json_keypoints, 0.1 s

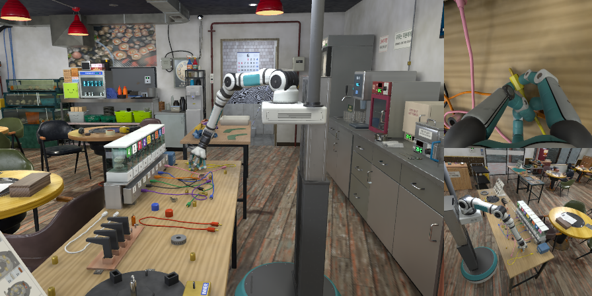R 603 -345 831, 40 22 -89, -77 -44 -46, 39, tips 0 28 100, 13 -3 143, 16 22 108, -16 22 109, -13 -3 143. Base. Camera 183 1751 1418, 10 -97 -21, -99 -11 -1
{"arm": {"points": [554.5, -372.1, 937.6, 625.7, -332.4, 844.7, 580.2, -358.2, 817.5], "thumb": [0.0, 28.0, 100.0], "index": [13.4, -2.7, 143.3], "middle": [16.0, 22.1, 108.2], "ring": [-15.9, 22.1, 108.6], "little": [-13.1, -3.3, 143.5]}, "base": [0.0, 0.0, 0.000]}

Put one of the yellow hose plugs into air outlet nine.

{"arm": {"points": [554.1, -371.7, 946.3, 624.9, -332.0, 853.1, 579.6, -357.7, 826.2], "thumb": [0.0, 27.9, 100.1], "index": [-0.3, 0.0, 135.9], "middle": [16.1, 22.1, 108.5], "ring": [-16.1, 22.2, 108.8], "little": [1.5, 0.4, 134.6]}}
